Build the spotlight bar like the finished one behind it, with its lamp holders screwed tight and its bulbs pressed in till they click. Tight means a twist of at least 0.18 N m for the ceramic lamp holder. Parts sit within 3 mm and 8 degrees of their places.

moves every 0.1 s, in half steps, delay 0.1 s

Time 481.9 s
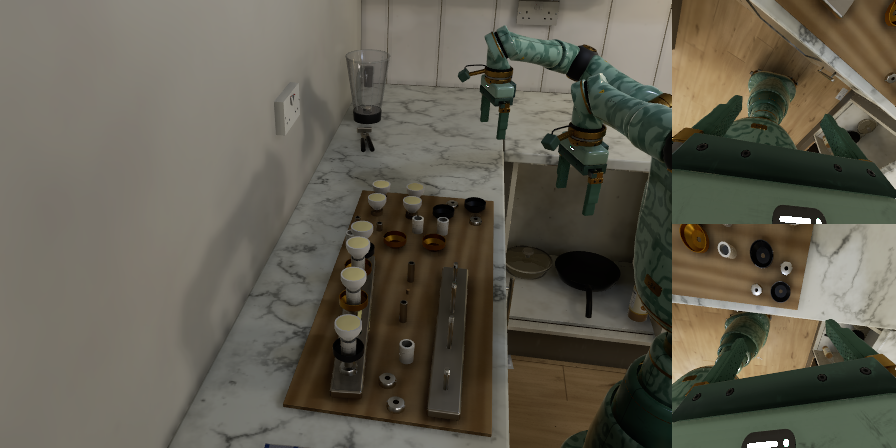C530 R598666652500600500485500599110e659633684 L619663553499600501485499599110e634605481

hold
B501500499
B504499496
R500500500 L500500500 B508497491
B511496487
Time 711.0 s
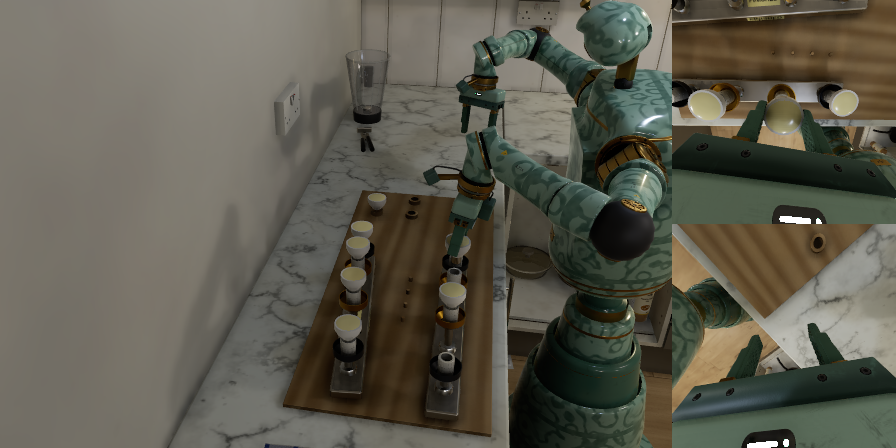C530 R592678670494599491421501562064e642633731 L556678532483598507539500592048e607632469

hold
hold
hold
L499510499
L499520499
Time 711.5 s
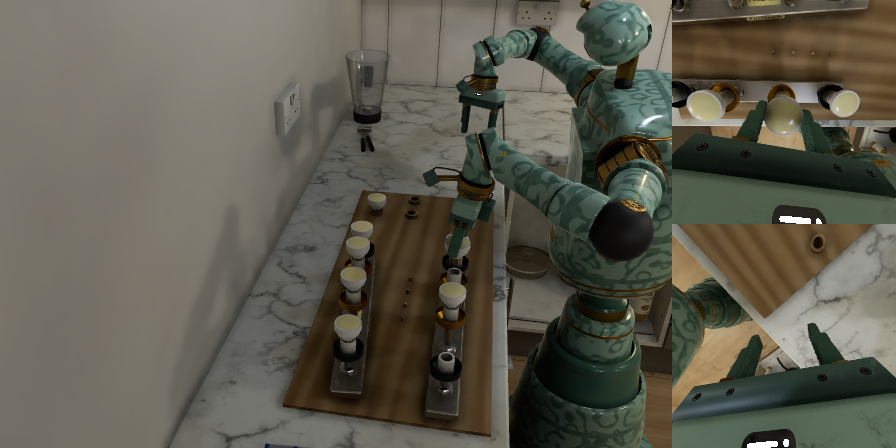C530 R592678670494599491421501562064e641633731 L556678532483598507539501592048e607632469

L500522500
L500520500
L501518499
L503514500
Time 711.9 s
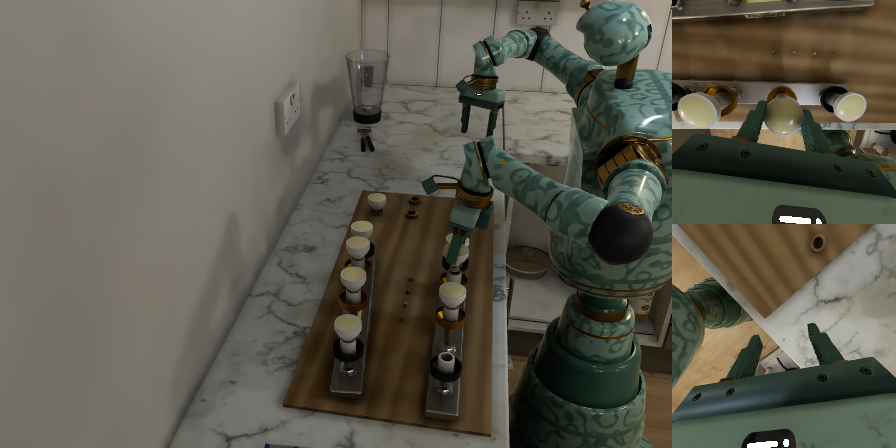C530 R592678670494599491421501562064e641633731 L555683532483598507539500592048e607634469

L500506500
hold
hold
hold
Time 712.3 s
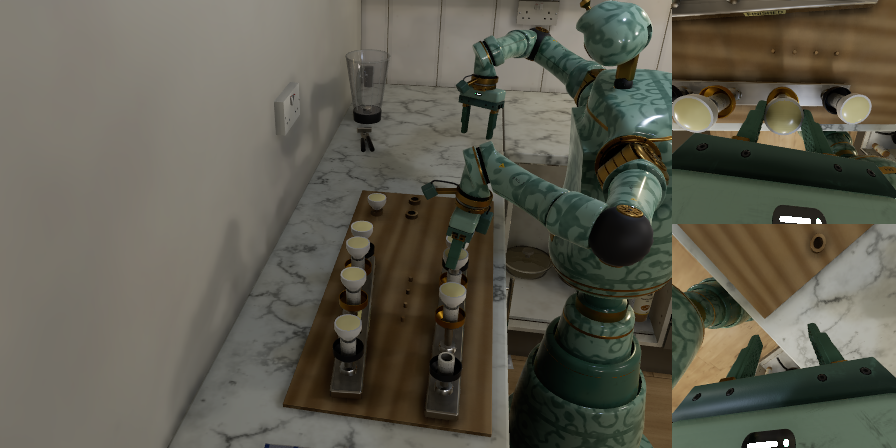C530 R592678670494599491421501562064e641633731 L555685532483598507539500592048e607634469

L503508500
L503516500
L500518500
L500516500
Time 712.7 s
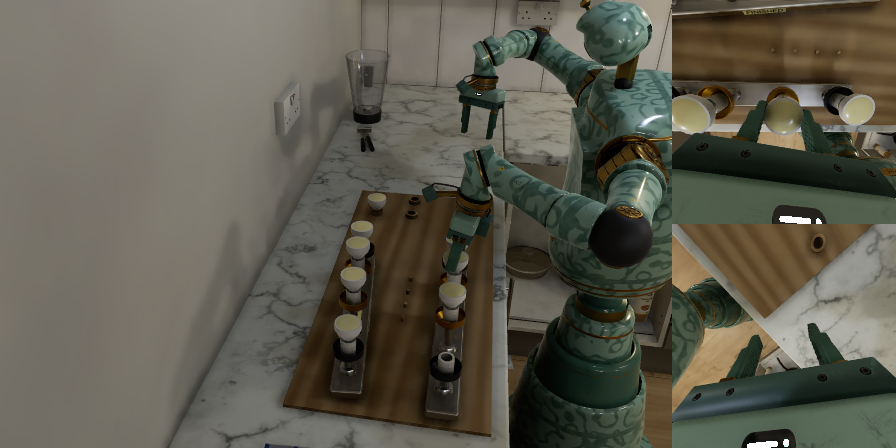C530 R592678670494599491421501562064e641633731 L555687532482598506539501592048e607635469

L500522500
L500524500501500499500
L500524500
L500524500501500499500
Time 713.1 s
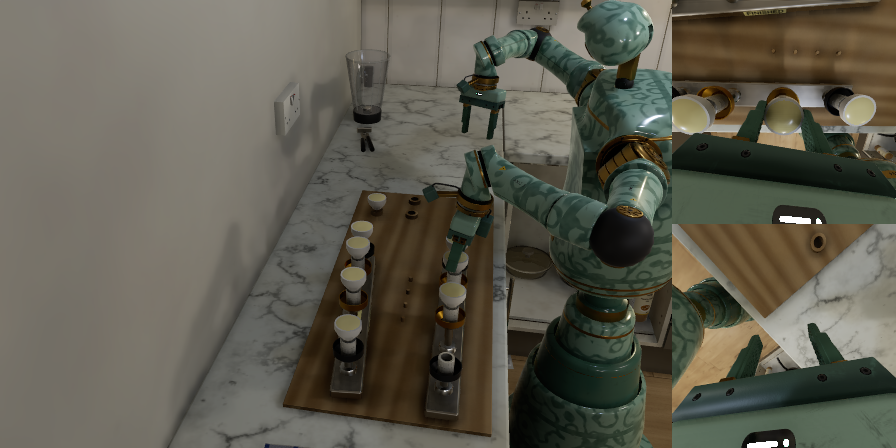C530 R593678670494599491421501562064e641633731 L555687532481598506539502592048e607635469

hold
hold
L500510500
L500498500
L500496500
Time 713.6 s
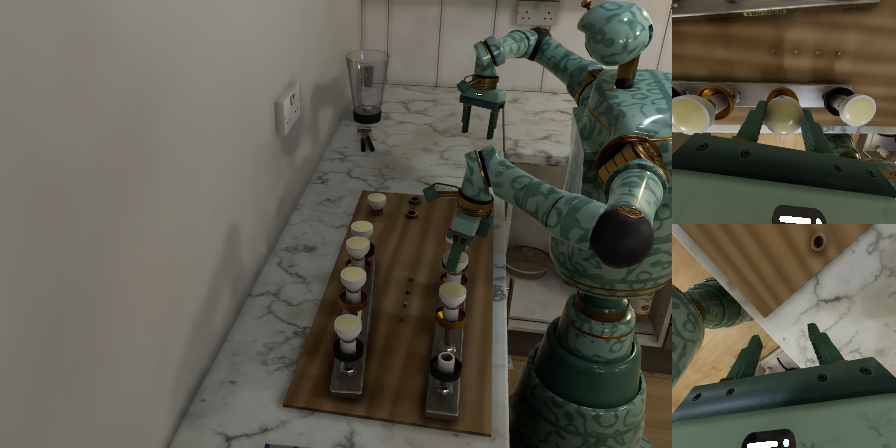C530 R593678670494599491421501562064e641633731 L555687532481598506539502592048e607635469

hold
hold
hold
hold
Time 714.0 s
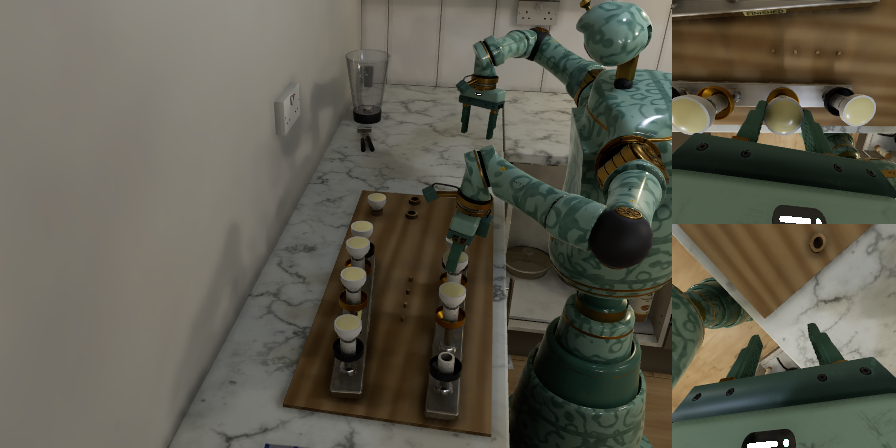C530 R592678670494599491421501562064e642633731 L555687532482598506539501592048e607635469

L500498500500500500516
hold
hold
hold
hold
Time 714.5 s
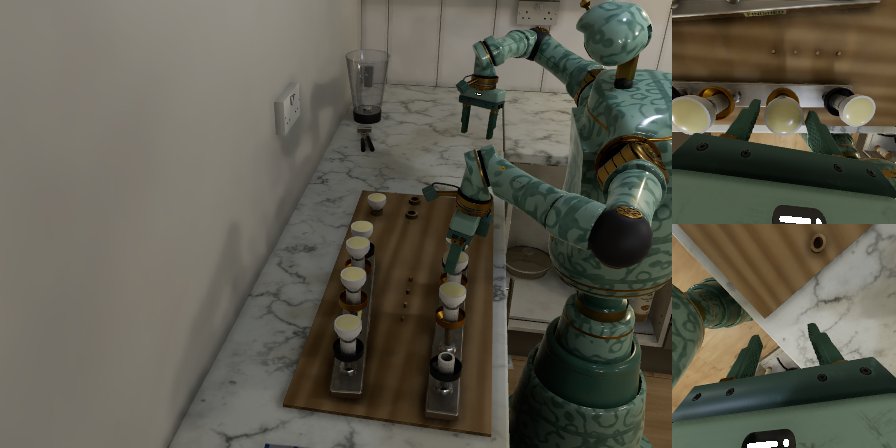C530 R592678670494599491421501562064e642633731 L555687532482598506539502592064e607635469

hold
L501476501
L497452509501502501500
L490448537501506501500e474456522
L482460568500508503503
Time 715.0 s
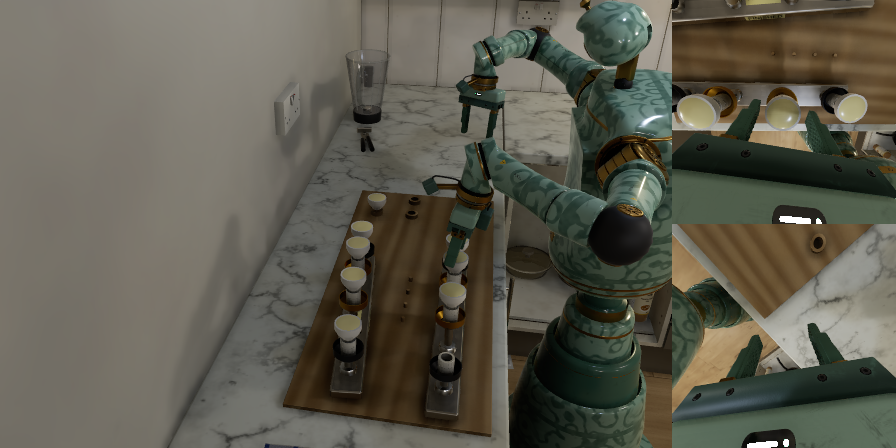C530 R592678670494599491421501562064e641633731 L555682533481598507540501592064e606633469

L474480591500508503500
L473498601501508501500
L471510603503510503500
L471516603503510503500
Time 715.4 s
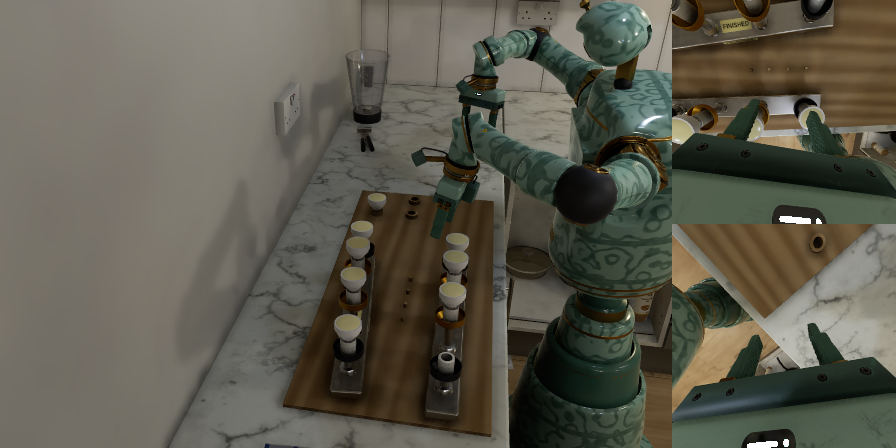C530 R592678670494599491421501562064e641633731 L550676551480598508545502589067e592620481

L473518604503510503500
L471518605503510503500
L471518605504510504500
L470516604504510504500
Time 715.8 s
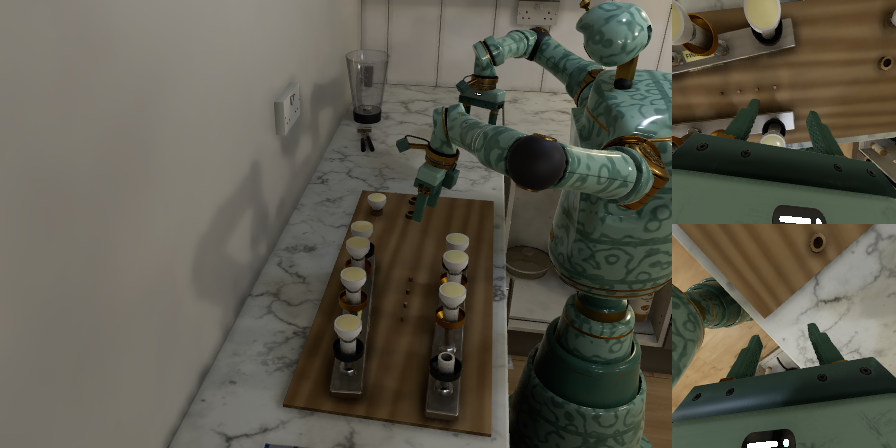C530 R592678670494599491421501562064e641633731 L543680575480597510552501585067e578616500

L471518603503508503500
L471518603503508503500
L470518604504510504500
L471518605504510504500e480516594
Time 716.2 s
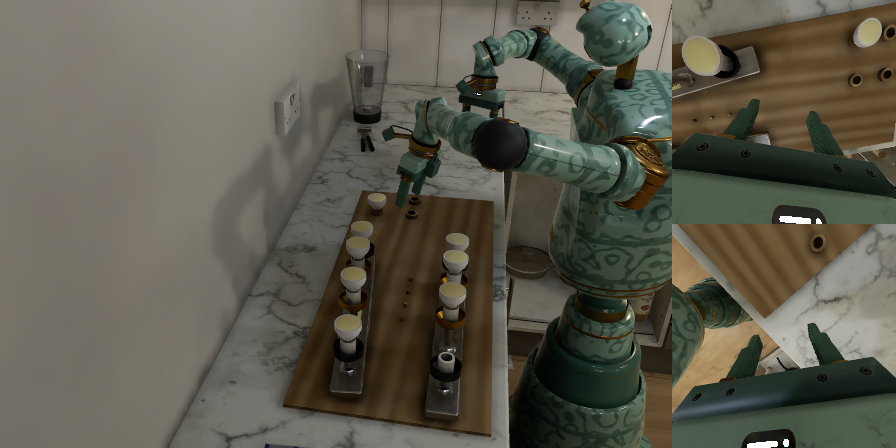C530 R592678670494599491421501562064e641633731 L537684598479597513558501582067e568618521

L471518605503510503500
L471518605503510503500
L471522603504510504500
L470526601504510504500
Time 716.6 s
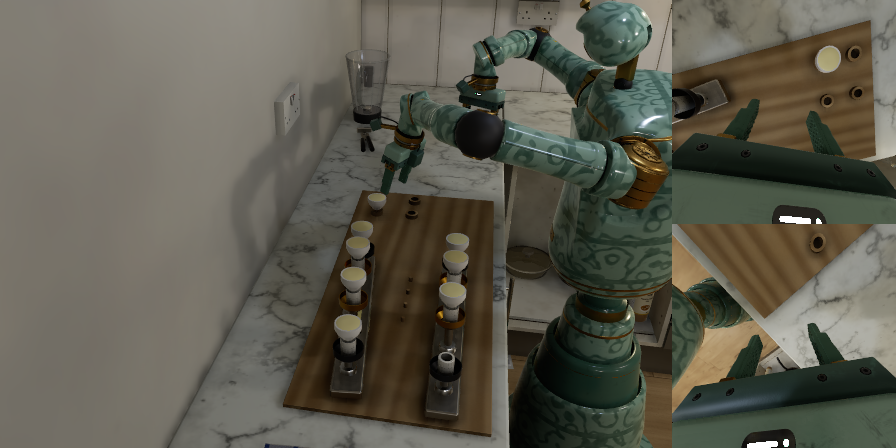C530 R592678670494599491421501562064e641633731 L531688621479596516564501577067e565623544

L473534598504510504500
L475544593504510504500
L480552570503508503500
L487552543503506503500
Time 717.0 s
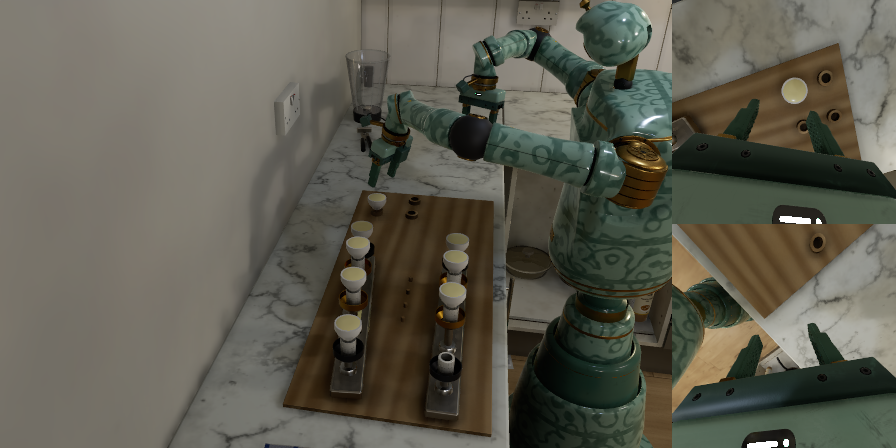C530 R592678670494599491421501562064e641633731 L525695643479596520569500572067e567635566

L493540519
L496528504503502503500
L497518500501502501500
L499508499
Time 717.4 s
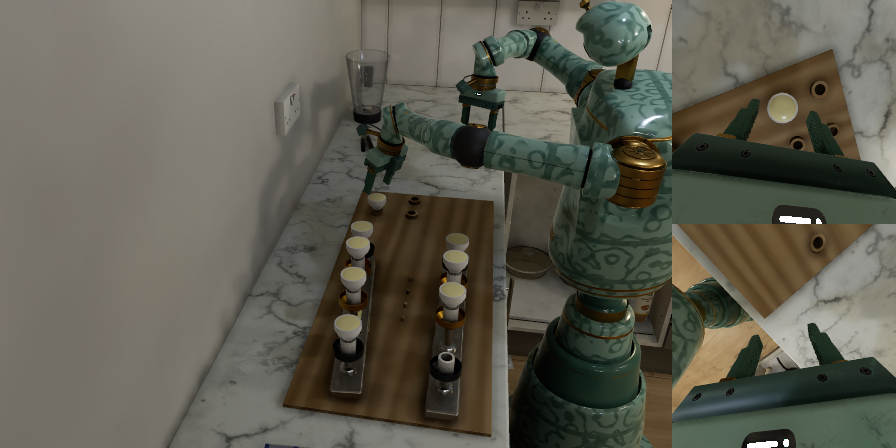C530 R592678670494599491421501562064e641633731 L524704649479595522571500570067e570643573

hold
L501500499
hold
hold
L501520499
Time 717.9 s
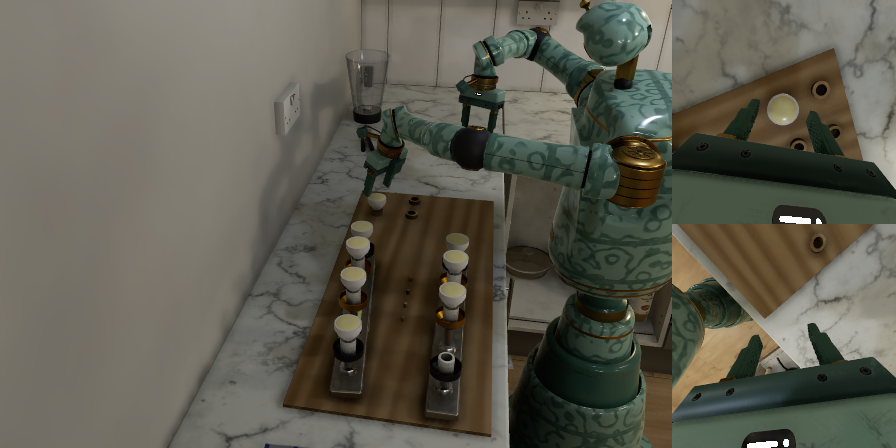C530 R592678670494599491421501562064e641633731 L523706649479595522572500569067e570643574

L503540500
L503540500
L501528499
L501516499
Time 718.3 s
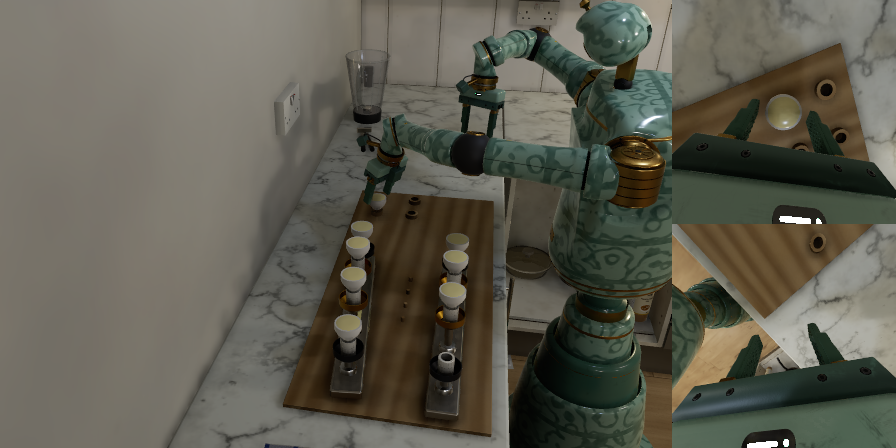C530 R592678670494599491421501562064e641633731 L524712649479595522572500569067e570647574

L500508500
hold
hold
L501498499500500500460
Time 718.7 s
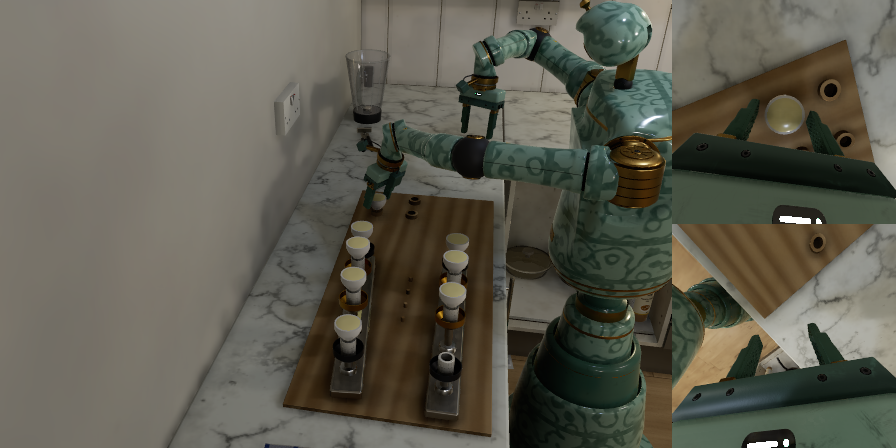C530 R592678670494599491421501562064e641633731 L524715649479595522572500569067e570649575

L501500499500500500460
L501500499500500500460
L500500500500500500490
L500500500500500500490
L501500499500500500490
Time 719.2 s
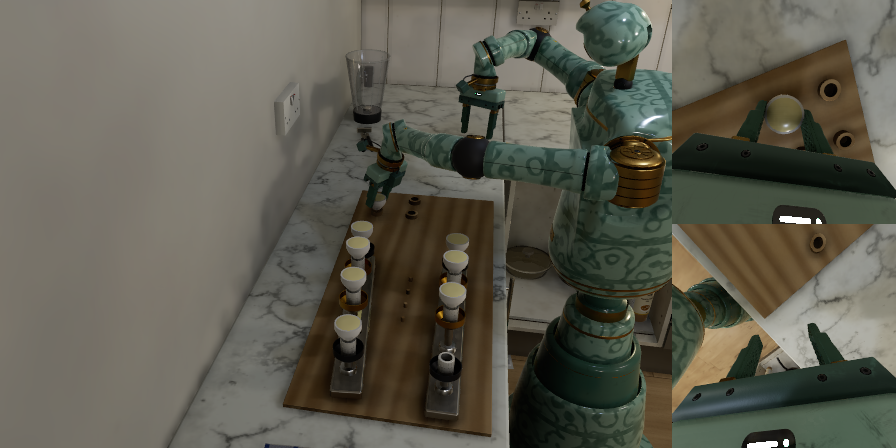C530 R592678670494599491421501562064e641633731 L524715649479595522572500570048e570649574

hold
hold
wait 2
L500476500e500478500
L501448499500498500500
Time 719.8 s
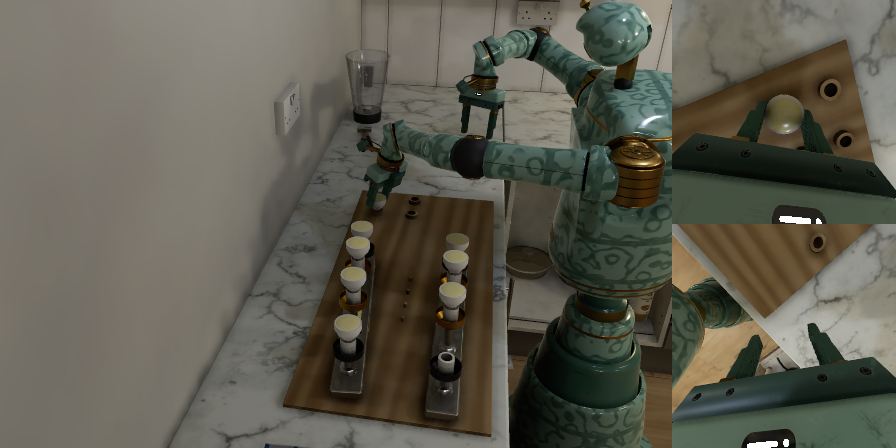C530 R592678670494599491421501562064e641633731 L524715649479595522572500569048e570649574

L501424493500494500500
L501412484500490500500
L505408466500486500500
L507414446500484500500
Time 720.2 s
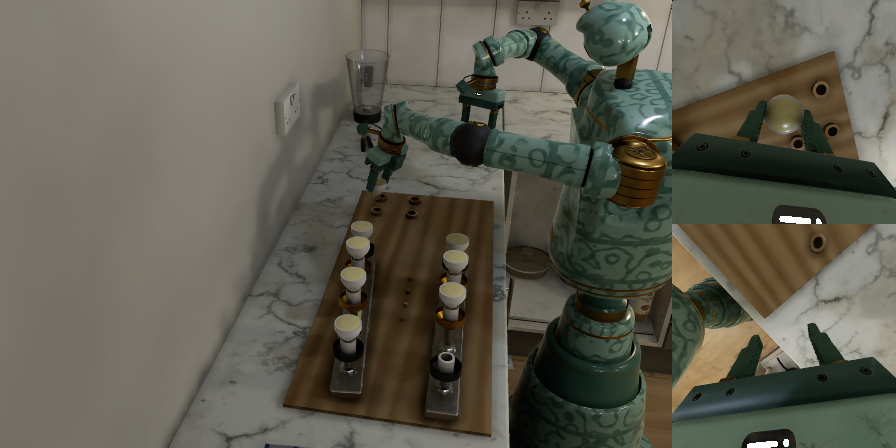C530 R592678670494599491421501562064e641633731 L524700647478595522569500573048e569639571

L508430425499484499500e487434424
L511446411499486499500e489442410
L515464401500486497500e494452403
L515478395500484497500
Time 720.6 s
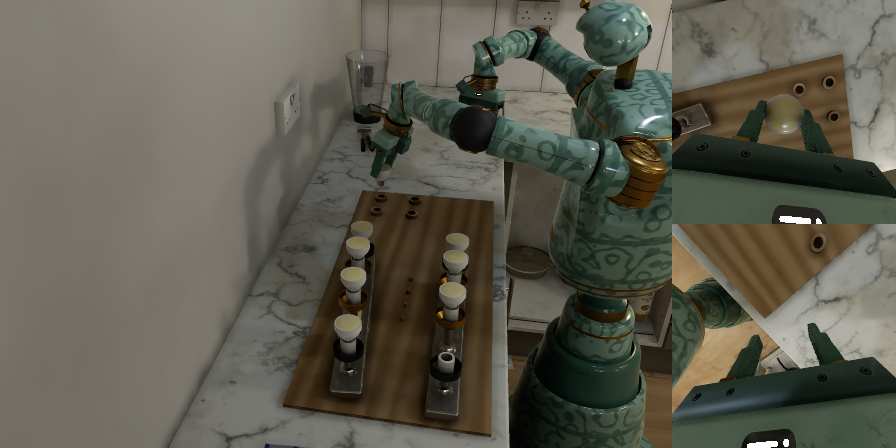C530 R592678670494599491421501562064e642633731 L525684632475595519560500580048e566625554

L514488392499484499500
L513488394499484499500
L515490395499484499500
L514490392499484499500
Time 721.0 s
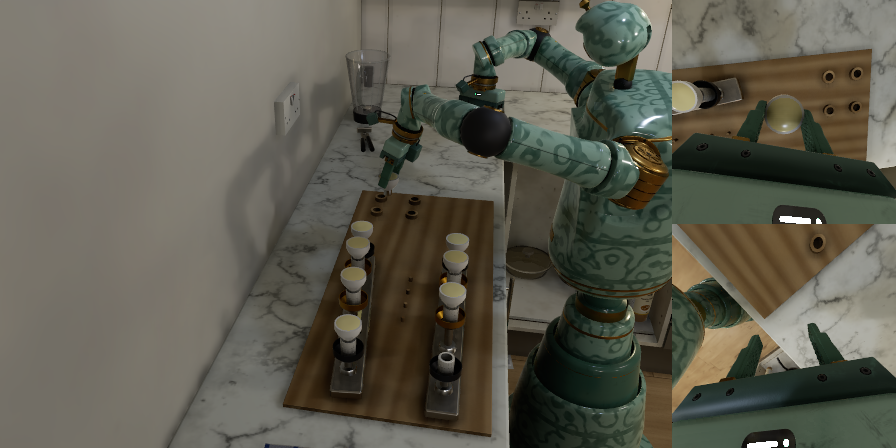C530 R592678670494599491421501562064e642633731 L528680609473595516550499587048e567618532

L514492392500486497500
L513492394500486497500
L513492394499484499500
L516490394499484499500
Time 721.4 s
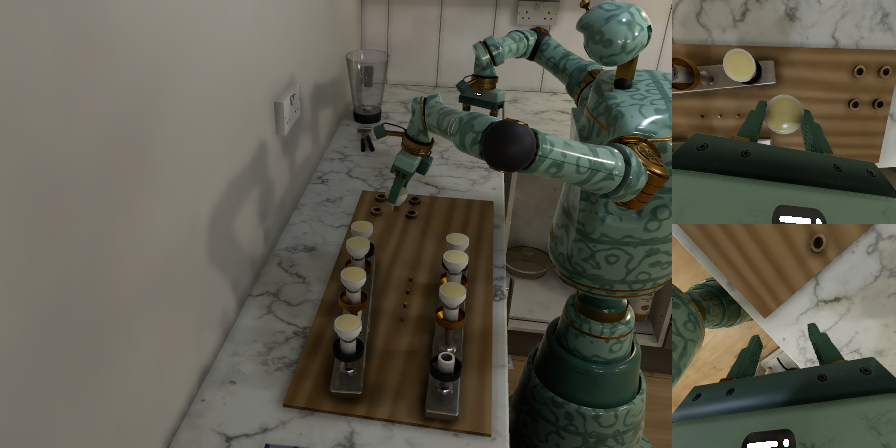C530 R592678670494599491421501562064e642633731 L531678586472595514540499592048e573616511

L516490394499484499500
L513492394499484499500e551508424
L513492394499484499500e556514424
L515490395499486499500e559522426
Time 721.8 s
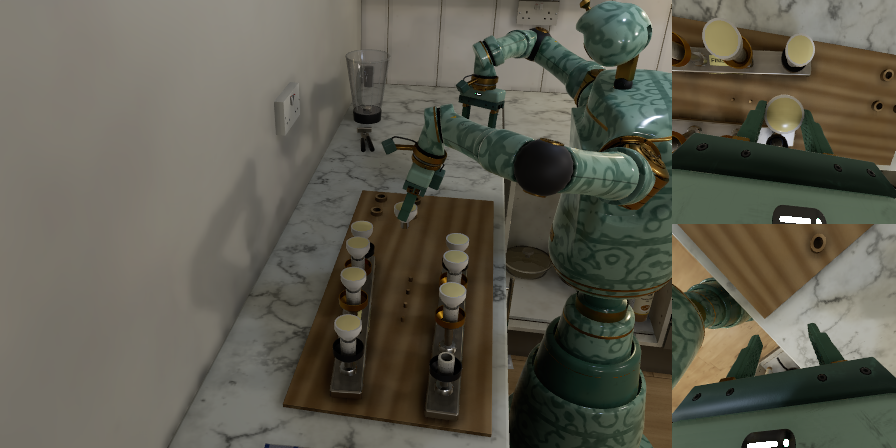C530 R592678670494599491421501562064e642633731 L533676562471595510528499596048e583617492

L515492395499486499500e561526434
L513492394499484499500
L513490394499484499500
L513490394499484499500
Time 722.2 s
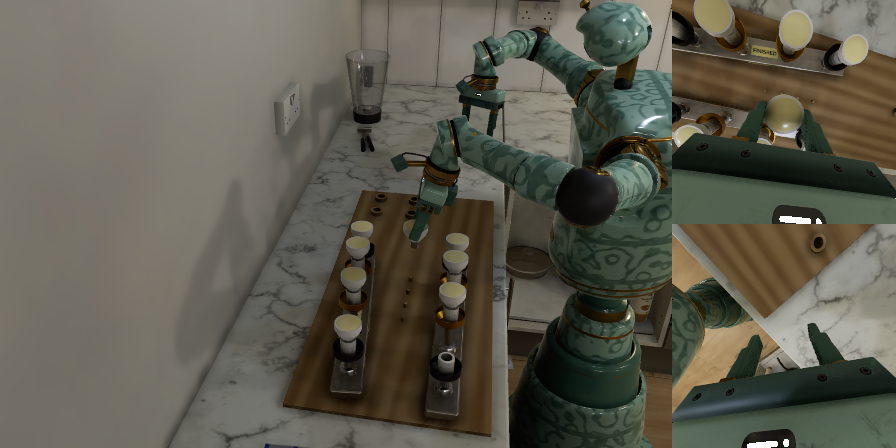C530 R592678670494599491421501562064e642633731 L536674539470595506517499598048e597623477

L513492394500484500500
L513492394500484500500
L513490394499484499500
L513492394499484499500
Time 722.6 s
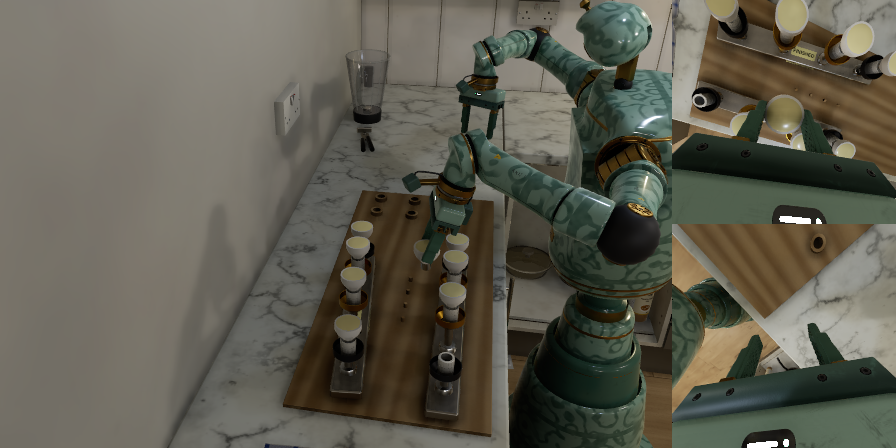C530 R592678670494599491421501562064e642633731 L539672516469595504505498600048e610634467

L512498392499484499500
L513504394497486500500
L513520396497486500500
L512538406499484499500
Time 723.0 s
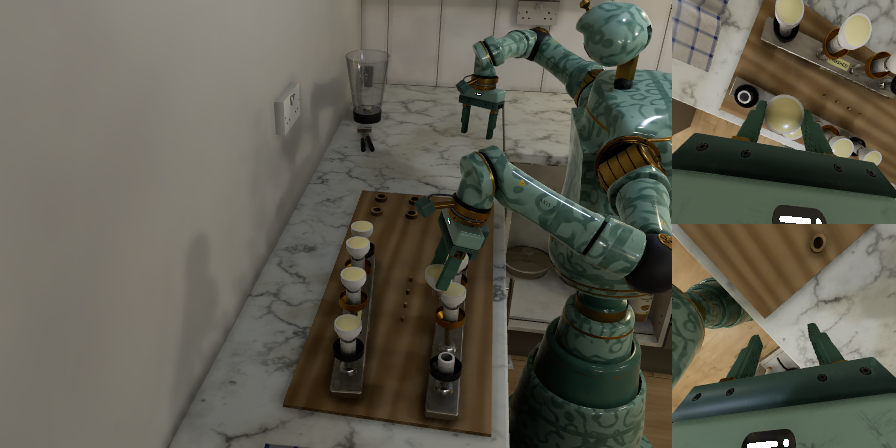C530 R592678670494599491421501562064e642633731 L542671492469595500494498600048e620645463

L508550430499486499500e527540498
L506554459499490499500e520534500
L502544480500492500500e518514498
L503532491500494500500
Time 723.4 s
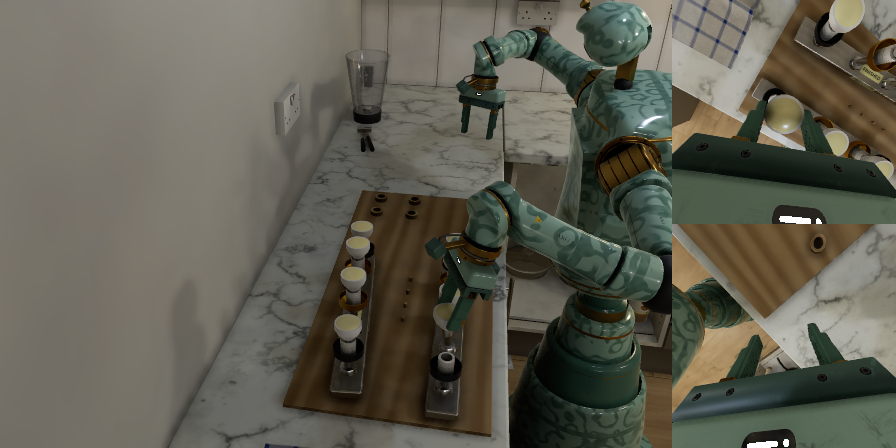C530 R592678670494599491421501562064e642633731 L544681477470595497484499599048e627653462

L503520497
L500510500
L500504500
hold
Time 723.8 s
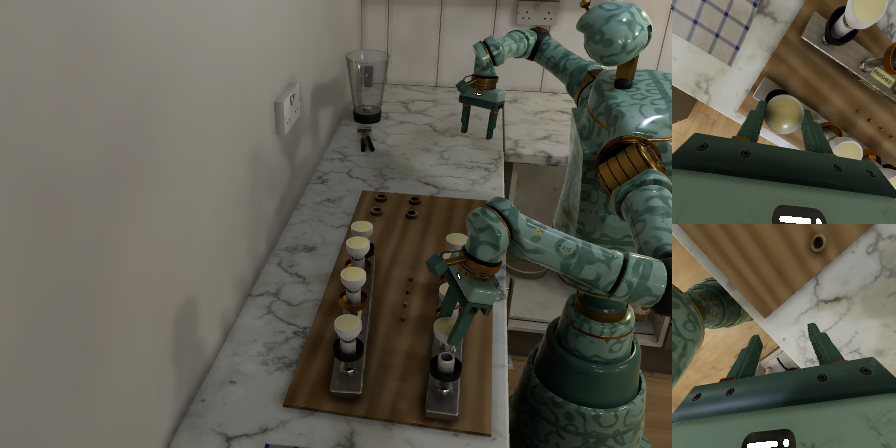C530 R592678670494599491421501562064e641633731 L544686476470595496482498598048e628654462

L503500500500498500500
hold
hold
hold
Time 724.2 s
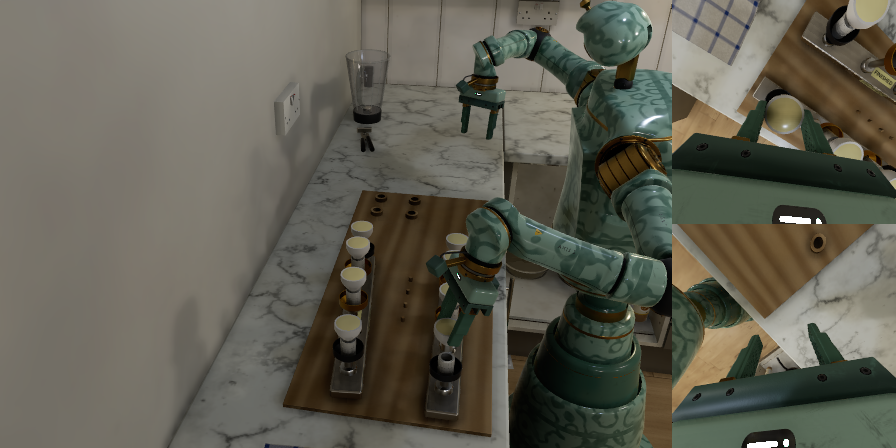C530 R592678670494599491421501562064e641633731 L544686476470595496481499598048e629654462

L500504497499500501500
L500510494496498502500
L500516494
L500518497499500501500
L501516499
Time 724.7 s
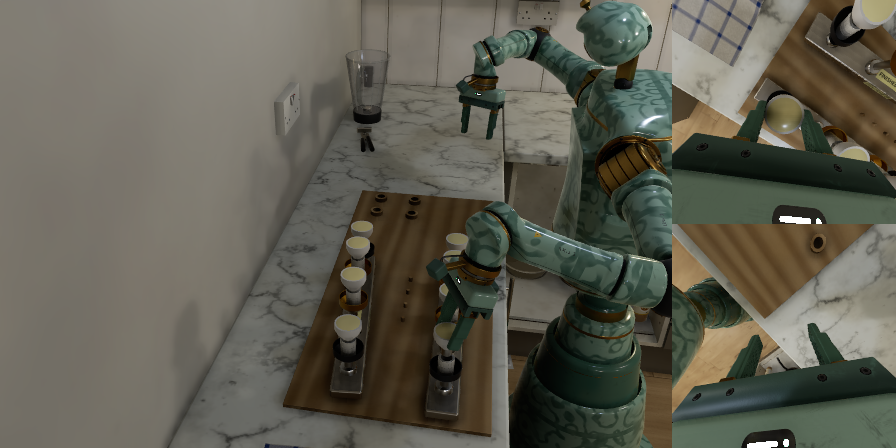C530 R592678670494599491421501562064e641633731 L544689475470595494480500598048e629654462

L500512500
L500508500
hold
L500500500
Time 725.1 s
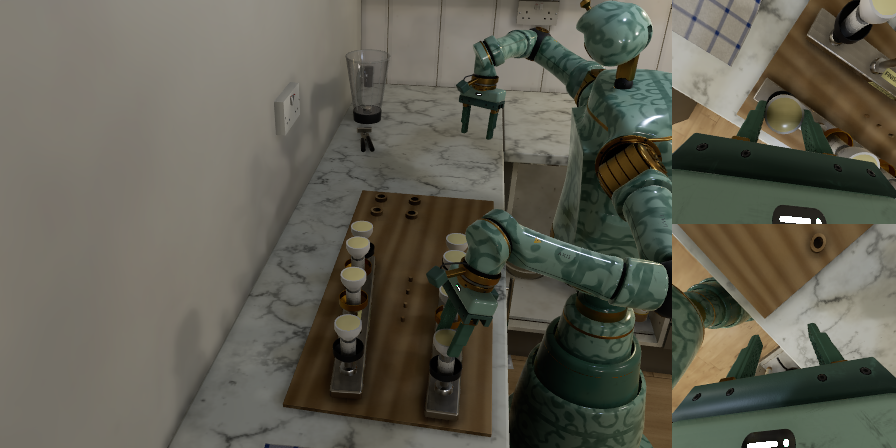C530 R592678670494599491421501562064e641633731 L544692475470595494480500598048e630655462

hold
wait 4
L499498499
hold
hold
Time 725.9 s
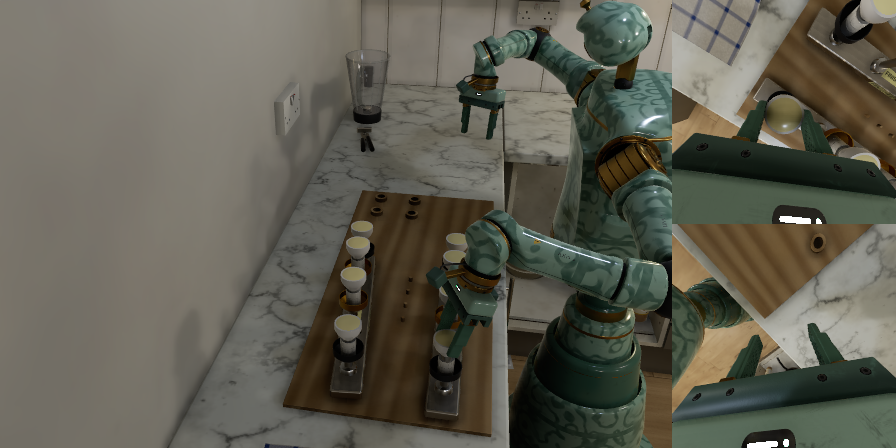C530 R592678670494599491421501562064e641633731 L544692475470595494480500598048e630655462

L500508500
L500516500
L500518500
L500518500
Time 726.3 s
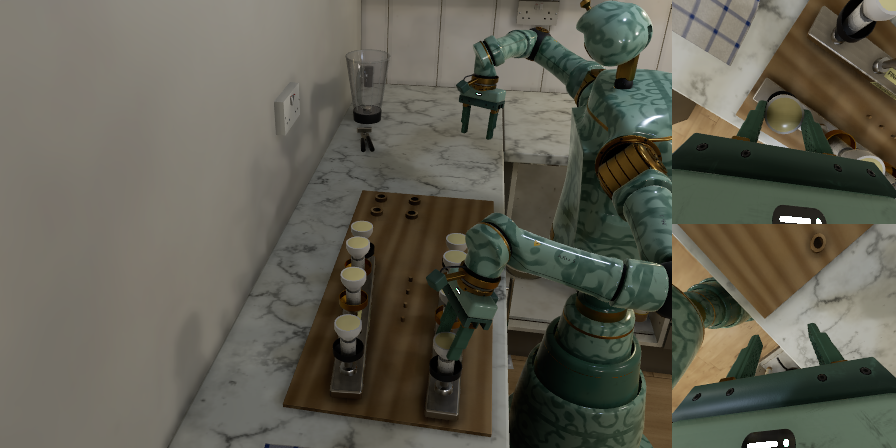C530 R592678670494599491421501562064e641633731 L544693475469595493480500598048e630655462

L499522499
L499526499
hold
hold
L499510499
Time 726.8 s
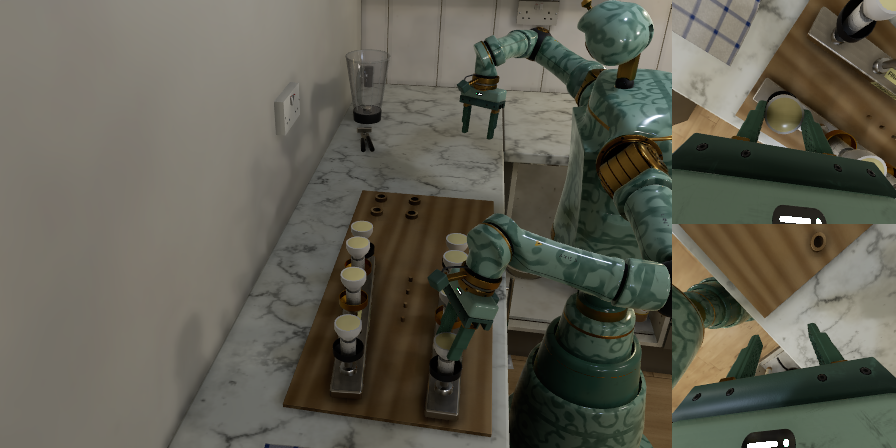C530 R593678670494599491421501562064e641633731 L544694475468595493480501598048e630655462

L499500499
L499496499
hold
hold
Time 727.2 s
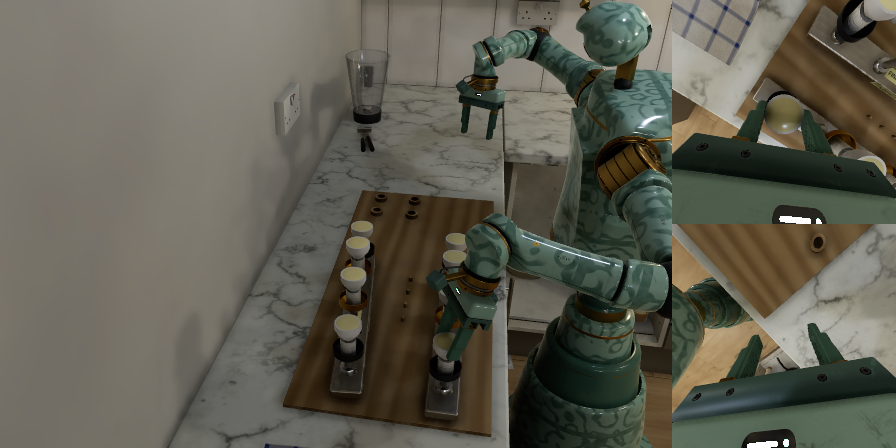C530 R592678670494599491421501562064e642633731 L544693475469595493480500598048e630655462

hold
L499498499
L499498499500500500516
hold
L500500500
hold
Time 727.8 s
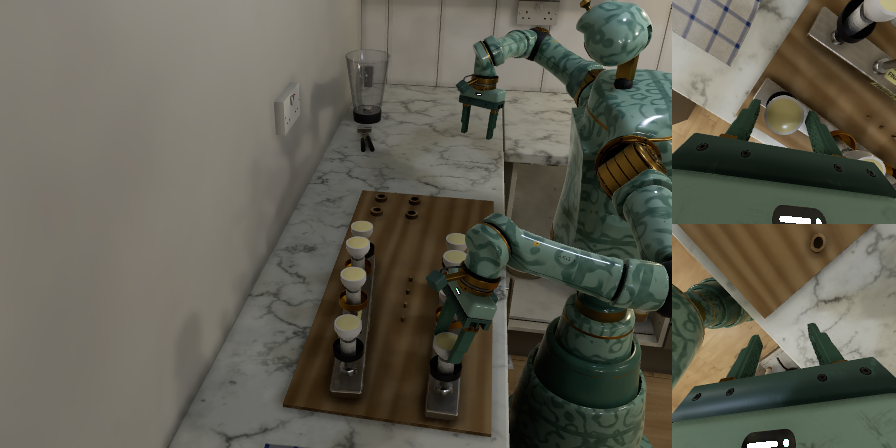C530 R592678670494599491421501562064e642633731 L543693475469595493480500598064e630655462

L501500501
hold
hold
L500480500500500497500
L497460500500500494500
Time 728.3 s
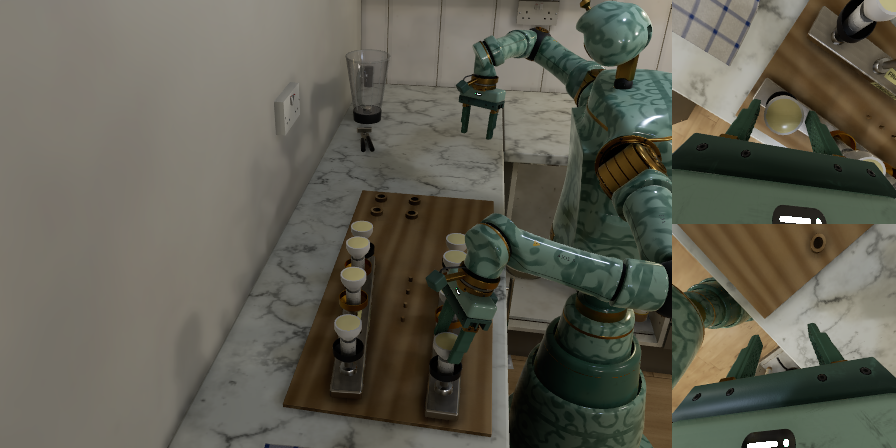C530 R592678670494599491421501562064e641633731 L544694475469595493480500598064e630655462

L486448506501500493500
L471444511503500489500
L452452515504498484500
L440464520504498484500
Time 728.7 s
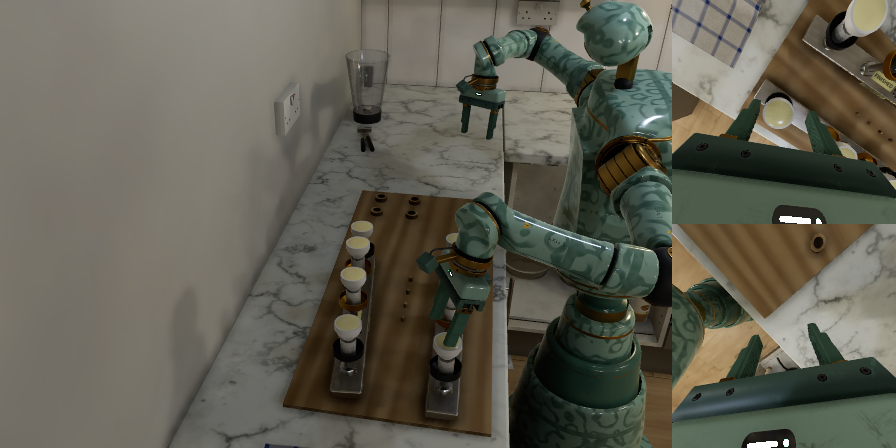C530 R592678670494599491421501562064e641633731 L540683476475597495480500598064e623647463

L441476518503500486500
L451482517503500489500
L466490512501500493500
L480498506501500496500
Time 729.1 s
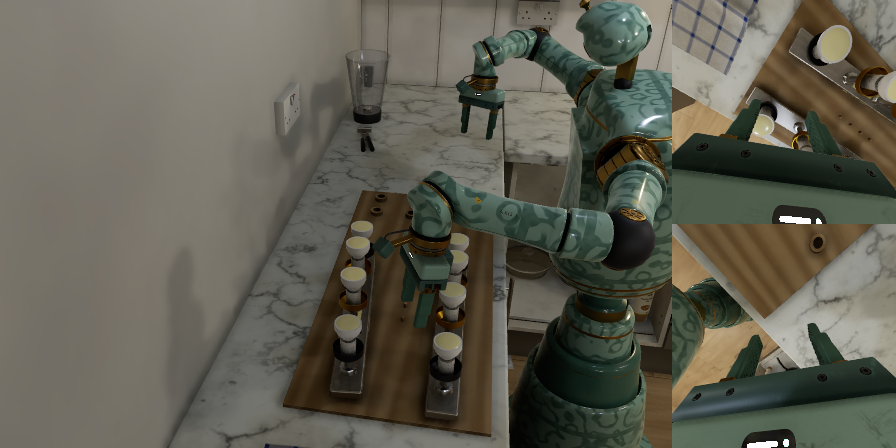C530 R592678670494599491421501562064e641633731 L529678480486599497480500598064e606634469

L492500503
hold
hold
hold
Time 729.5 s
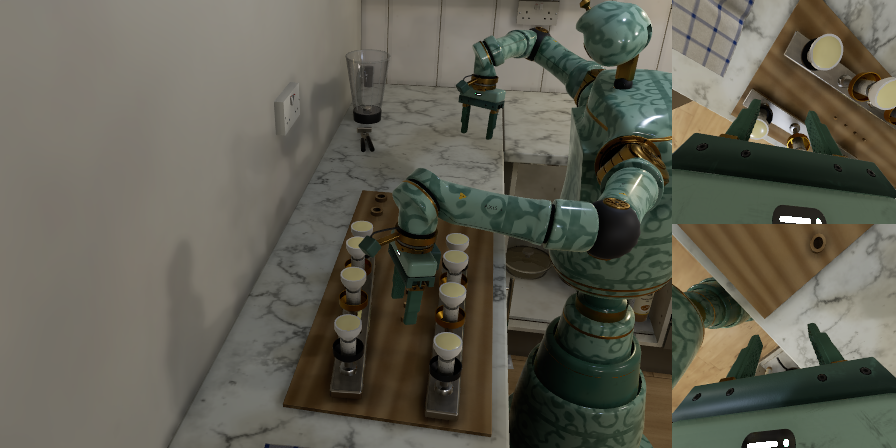C530 R592678670494599491421501562064e641633731 L525677481489599498480500598064e602632471

hold
hold
hold
hold
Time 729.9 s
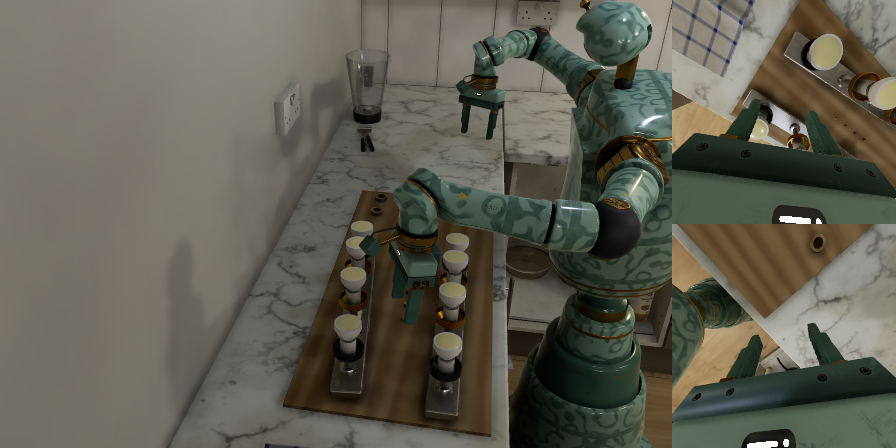C530 R592678670494599491421501562064e641633731 L525677481489599498480500598064e603633471

hold
hold
hold
hold
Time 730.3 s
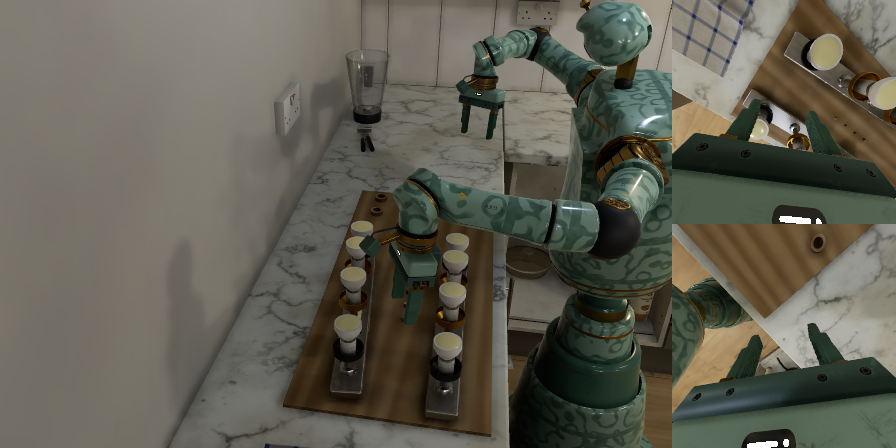C530 R592678670494599491421501562064e641633731 L525677481489599498480500598064e603633471

done
